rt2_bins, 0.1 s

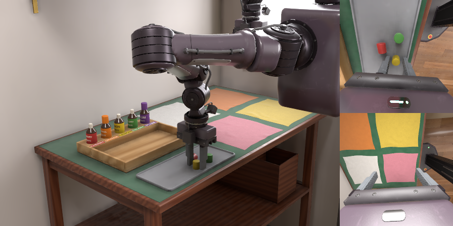R 420 -211 262, 0 0 -100, -100 -1 0, 110. L 313 232 22, 0 0 -100, -100 -1 0, 36. Base. Camera -446 1172 598, 64 -70 -33, -74 -67 -3

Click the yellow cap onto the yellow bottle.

0 128 128 128 128 128 128 0 128 128 128 128 128 128 171 128 128 128
